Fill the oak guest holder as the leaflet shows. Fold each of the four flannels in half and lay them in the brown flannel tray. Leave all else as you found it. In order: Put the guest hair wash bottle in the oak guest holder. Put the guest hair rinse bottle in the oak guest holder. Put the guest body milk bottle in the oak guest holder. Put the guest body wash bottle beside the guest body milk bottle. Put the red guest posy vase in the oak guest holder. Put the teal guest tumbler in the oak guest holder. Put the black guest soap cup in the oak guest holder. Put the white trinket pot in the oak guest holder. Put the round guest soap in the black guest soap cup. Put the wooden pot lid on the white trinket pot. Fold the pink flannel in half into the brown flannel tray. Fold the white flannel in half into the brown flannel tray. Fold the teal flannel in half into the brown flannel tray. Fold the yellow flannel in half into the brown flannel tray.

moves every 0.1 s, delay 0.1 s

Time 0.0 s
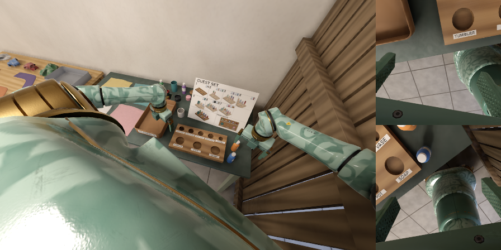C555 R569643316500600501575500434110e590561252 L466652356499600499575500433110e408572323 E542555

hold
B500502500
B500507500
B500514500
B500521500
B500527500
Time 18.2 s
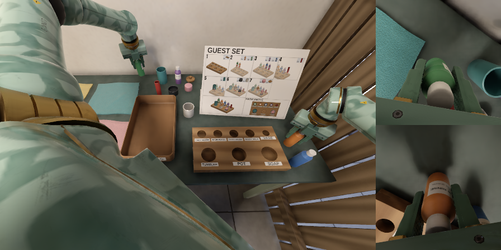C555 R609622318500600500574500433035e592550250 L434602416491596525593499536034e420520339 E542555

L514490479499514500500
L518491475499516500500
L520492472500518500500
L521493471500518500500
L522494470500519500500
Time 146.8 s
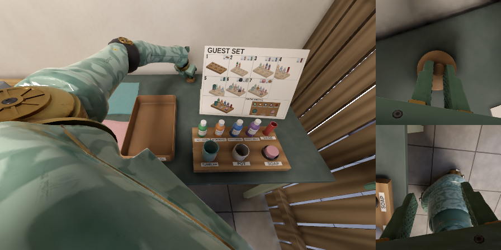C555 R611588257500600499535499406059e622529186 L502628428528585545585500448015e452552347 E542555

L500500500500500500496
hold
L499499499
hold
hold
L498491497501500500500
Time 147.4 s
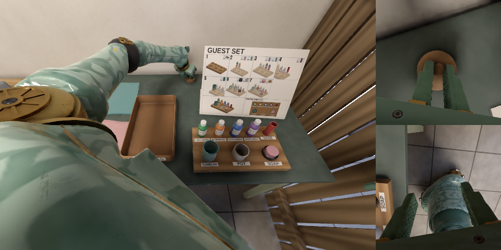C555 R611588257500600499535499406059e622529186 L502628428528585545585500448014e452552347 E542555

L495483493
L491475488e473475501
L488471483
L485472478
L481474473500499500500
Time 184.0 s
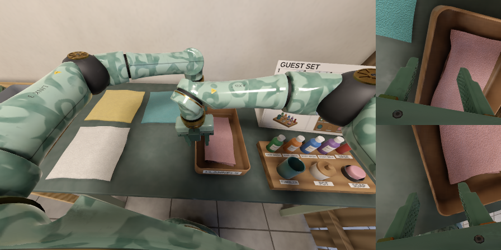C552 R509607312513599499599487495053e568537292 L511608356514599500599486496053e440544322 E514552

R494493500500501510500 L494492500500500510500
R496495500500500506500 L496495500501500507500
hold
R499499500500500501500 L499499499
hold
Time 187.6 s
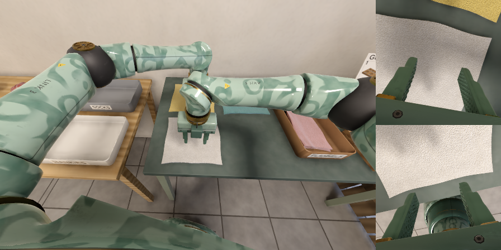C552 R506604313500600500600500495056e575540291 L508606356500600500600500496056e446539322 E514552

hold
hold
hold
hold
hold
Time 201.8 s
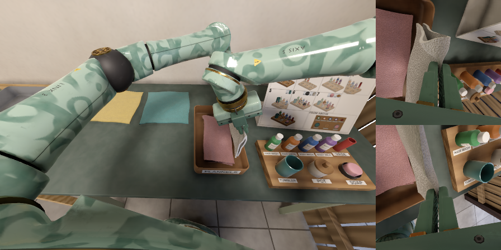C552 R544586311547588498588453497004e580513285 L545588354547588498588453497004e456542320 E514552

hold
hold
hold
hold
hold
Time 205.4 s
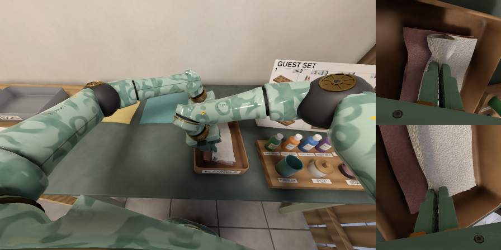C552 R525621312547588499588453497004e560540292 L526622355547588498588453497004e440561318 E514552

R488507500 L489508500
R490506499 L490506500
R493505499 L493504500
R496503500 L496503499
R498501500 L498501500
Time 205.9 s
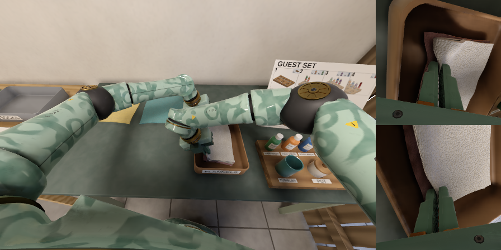C552 R519625312547588499588453497004e554543292 L521626356547588498588453497004e436563317 E514552

Le499496501
hold
hold
hold
R500499499500500501510 L500499499500499500510
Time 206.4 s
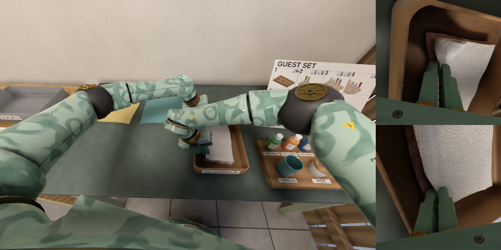C552 R519625312547588499588453497004e553544292 L520626356547588498588453497004e436563318 E514552

R500498499500500501512 L499499499500499500512
R499498500 L499498499
R499497500500501500504 L499497499500500500504
R498497500 L499496500
R499497499500500500500 L498497500
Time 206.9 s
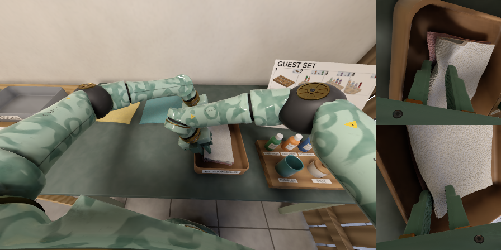C552 R519624312546589498589454497020e554543292 L520626356547588499588453498020e435562318 E514552

R499497499 L498497499
R499497499 L499497499
R498497500 L499497500
R498497500500500500503 L498496500500500500503
R496494500 L496494499500500501500
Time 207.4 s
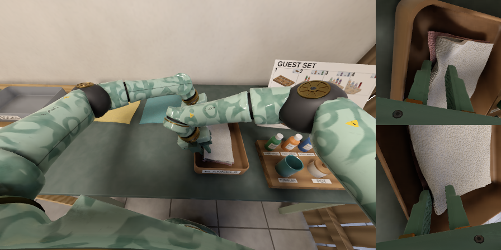C552 R518623312546589498589454497020e554542292 L519624356547588499588453498020e434562318 E514552

R495490500500500502505 L495490499500500502503
R492484500500500506500 L492484500500500505500
R491480500501500509503 L490480500500500509503
R490479500501500510500 L490479500501500511500
R489480500501500510508e516496500 L490480500501500511508
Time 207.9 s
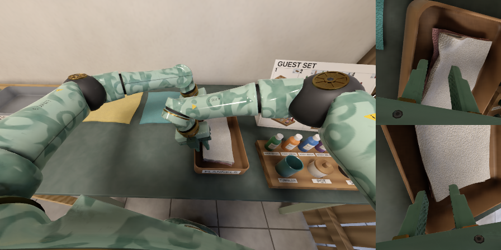C552 R514616312538593499592462497029e556539292 L515617356538592499592462498029e433556319 E514552

R489482501501500511500 L488482501501500511500
R489484503502500513508 L488483502502499513508
R488485504503500514500 L488484503503499514500
R488485503503499514508 L489484504503499514508
R489486503503499513500 L489486504503500513500
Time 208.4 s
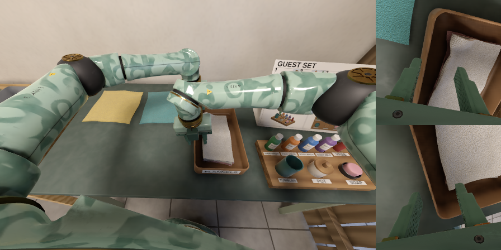C552 R508607314516599503599484497054e566537292 L509608357517599503599483498054e436545321 E514552

R491488504503500511503 L491488504503500511503
R493492503502500508500 L493491503503500509500
R495495502502500506500 L495494502502500506500
R498497501
L499499500500500501500
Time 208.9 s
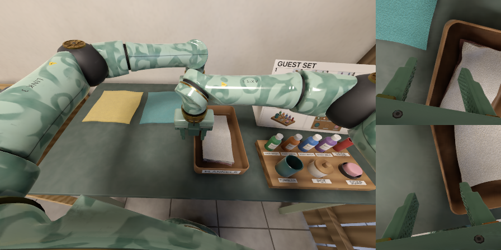C552 R504602315501600507600500497056e572539291 L505603359501600507600499497056e441539322 E514552

hold
L500499499
hold
R500499499
Re500503501 L500499500e499501501
Re501505503 Le498502503
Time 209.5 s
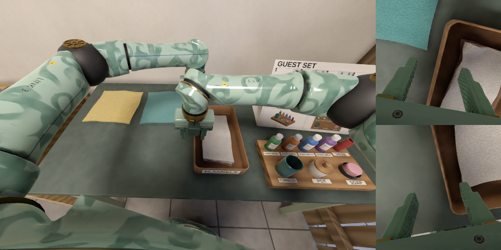C552 R504602315500600507600500497056e573539291 L505603359500600507600500497056e441538322 E514552

R500499500e501505504 L500499499e497504504
Re501505504 Le497505504
Re501506505 L500497499e497506505
R499498499e502508506 Le497507505
Re502509506 Le497508506
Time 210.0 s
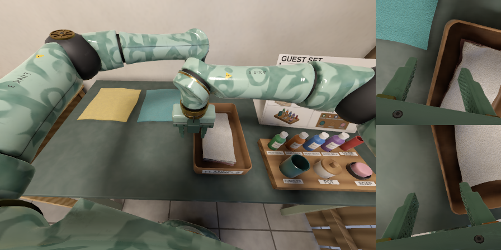C552 R503595313500600507600500497056e573535290 L504596356500600507600500497056e439534321 E514552

Re502508506 Le497508506
Re502509506 Le497509506
Re501509506 Le498508506
R500500500e501509506 Le498508505
Re501508506 L500500499e498508505
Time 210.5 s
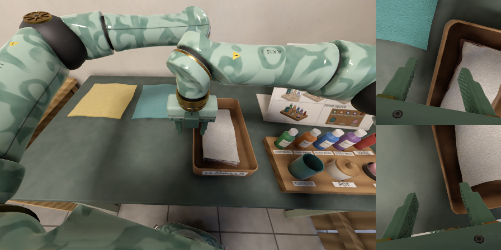C552 R502582307500600507600500497056e573527288 L503583351500600507600500497056e436526319 E514552

Re501507505 L500500500e498507504
Re501507504 Le499506504
R500500499e500505503 L500500499e499504503
Re500504502 Le500505503
hold
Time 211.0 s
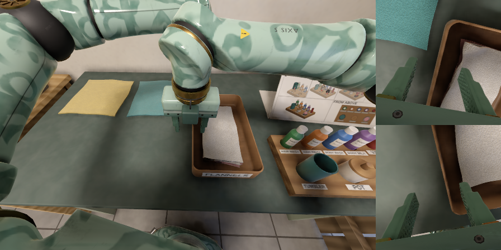C552 R501574303500600507600500497056e572522286 L502575347500600507600500497056e434521317 E514552

hold
hold
hold
hold
hold
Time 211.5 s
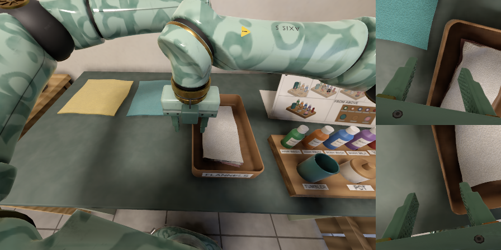C552 R501574303500600507600500497056e572523286 L502575347500600507600500497056e434521317 E514552

B500502500
B500511500
L499500500 B500525500
B500538499
B501547499
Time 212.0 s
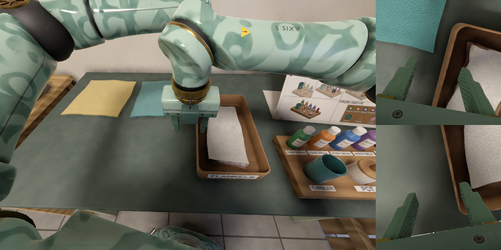C552 R501574303500600507600501497056e573523286 L502575347500600507600500497056e436521317 E514552

B501551500
B500548500
B500541499
B500530499
B500516500
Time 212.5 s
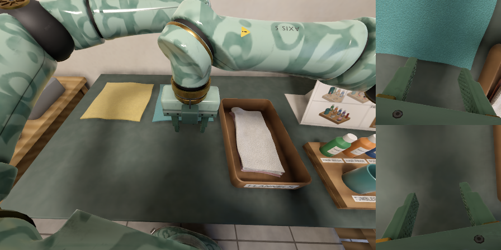C552 R501574303500600507600500497056e573523286 L502575347501600507600500497056e435521317 E514552

hold
hold
hold
hold
R499501505501500500500 L498501505501500500500
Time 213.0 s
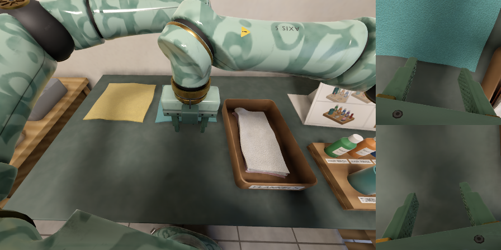C552 R501574303500600507600500497056e572523287 L502575347500600507600500497056e434521317 E514552

R499502512502500500500 L499502512502500500500
R498505522503500500500 L498504522503500500500
R497507530504499500500 L496507530505500500500
R497509537504499499500 L495509537506499500500
R497511540505499499500 L495510540507499500500
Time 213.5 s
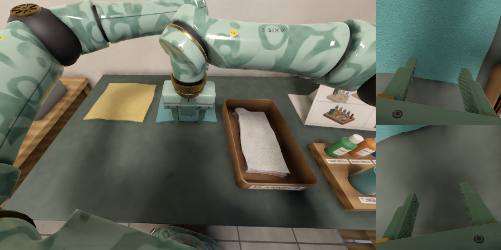C552 R500576314500599512600500498056e570523287 L501578357500599512600500497056e436524318 E514552

R497512540506499500500 L496511540507499499500
R497512539506499500500 L496512539508499499500
R497514534506499500500 L497513535507499500500
R497516529506499500500e489517503 L497515530507500500500
R499520527506500500500e490520503 L498519527507500500500
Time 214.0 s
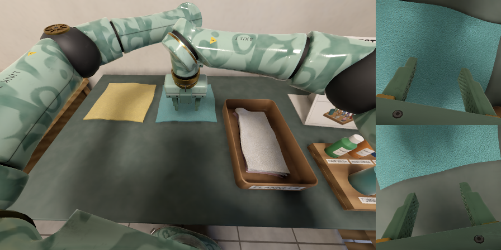C552 R498582332501598519600499499056e562527288 L499584376500597522600500499056e442531319 E514552

R499522525505500500500e490518502 L498522525507499500500
R499520520504500501500 L499520521506499499500
R499516513503499501500 L499515515504500499500
R500508506 L500508507
R500502501501500500500
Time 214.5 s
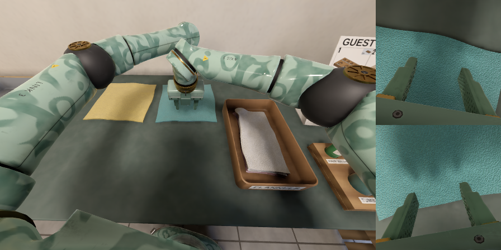C552 R498593344500596527600500500056e558535289 L498594388500595531600500500056e447538319 E514552

R500499500 L500499499501500500500
hold
hold
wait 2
L501499499
R500499499
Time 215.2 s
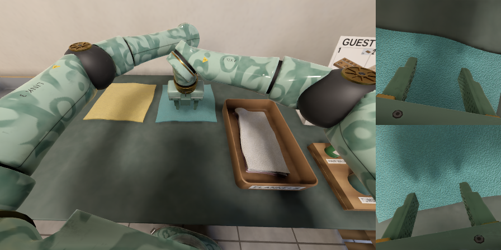C552 R498593345500596527600500500056e558536289 L498595388500595532600500500056e447539319 E514552

hold
hold
R500503500 L500503500
R501506500501499500500 L500507500500499501500
R501510500 L499511500
R501513500501499500500 L499512501501499500500
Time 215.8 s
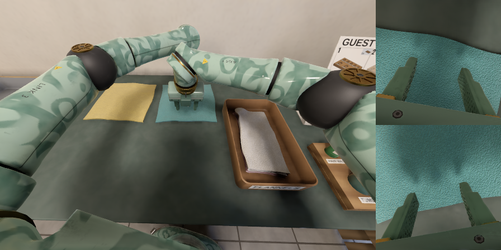C552 R498594345500596528600500500056e558536289 L498596388500595532600500500056e448539319 E514552

R500513500500499500500 L498512501501499500500
R500510500 L499510500500499500500
R500508499 L500509499
R500509499 L501508499
R500509499 L500508500
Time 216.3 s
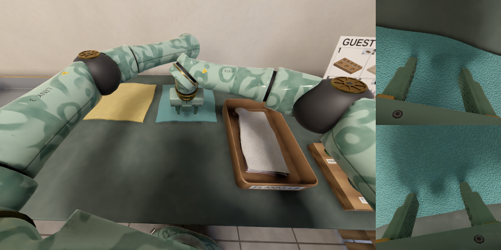C552 R498600345500596528600500501056e558540289 L497602389499595533600500502056e448543318 E514552

R500507499 L500507500
R500505499 L500505499
R500503499 L500503499
hold
hold
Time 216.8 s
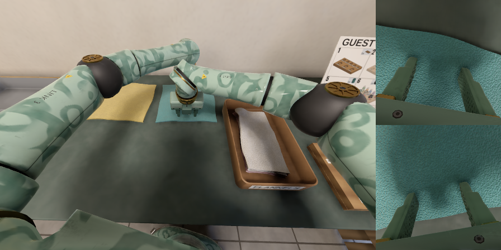C552 R498604345500596528600500501057e558542289 L498605389499594533600500502056e449544318 E514552

R500502500500500500494 L500502499500500500494
hold
hold
hold
R500502499500500500493 L500501500499500500493
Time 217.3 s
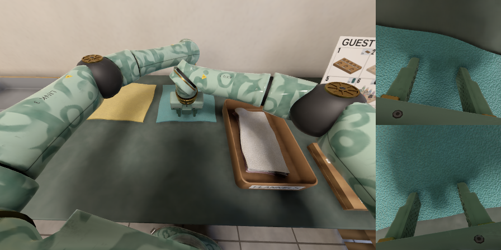C552 R498604345500596528600500501051e558542289 L498605389499594533600500502051e449545318 E514552

hold
hold
hold
R499502499499500500493 L500502500500500500494
hold
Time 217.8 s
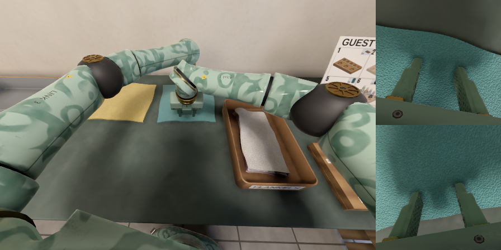C552 R498604345500596529600500501045e558542289 L498605389499595532600500502044e449545318 E514552

L500501500500500500497
hold
R500502499500500500494 L500502500500500500495
hold
hold
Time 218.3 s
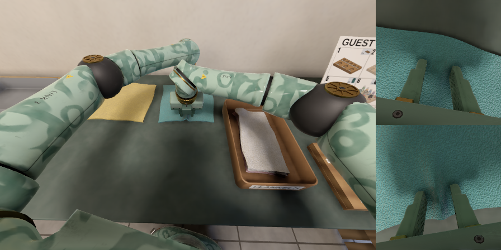C552 R498604345500596528600500501033e558542289 L498605389499595533600500502032e449545318 E514552

hold
R500502500499500500493 L500501500500500500494
hold
hold
hold
R500502500500499500493 L500502500500500500493
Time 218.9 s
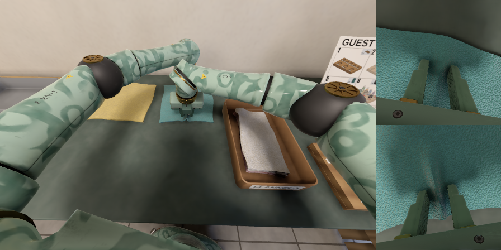C552 R498604345500596528600500501027e558542289 L498605389499595533600500502027e449545318 E514552

hold
R500502499500500500500
hold
R500502500500500500494 L500501500500500500494
hold
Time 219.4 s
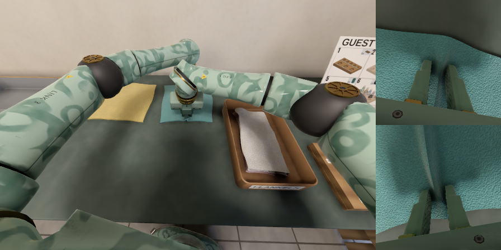C552 R498604345500596528600500501020e558542289 L498605389499594533600500502020e449545318 E514552

hold
hold
R500502500500500500494 L500502500500500500494
hold
R500502499500500500497 L500501500500501500497
hold
